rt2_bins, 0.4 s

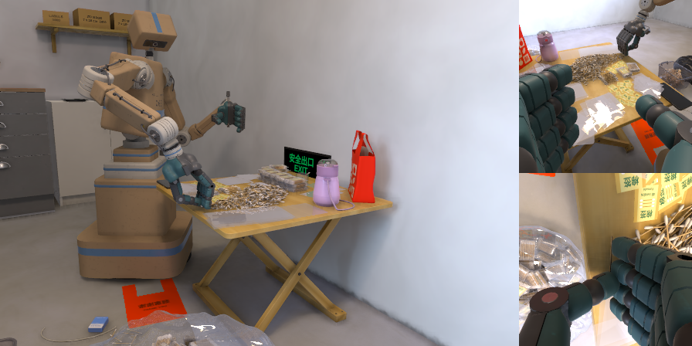R 404 -695 520, 36 18 -92, 82 41 40, 0, tips 0 3 171, 43 18 183, 14 18 183, -14 18 183, -43 18 183. L 469 7 742, 9 -97 -24, -100 -9 0, 75, tips 0 52 180, 43 -49 184, 14 -49 184, -14 -49 184, -43 -49 184. Camera 591 -1979 883, 2 98 -20, 100 -1 1

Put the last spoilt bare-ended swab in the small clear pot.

0 134 132 135 129 127 134 254 128 128 128 128 128 128 128 128 128 128 128 128 128 128 128 128 128 128 128 128 128 133 128 128 128 128 128 128 128 128 128 128 128 128 128 128 128
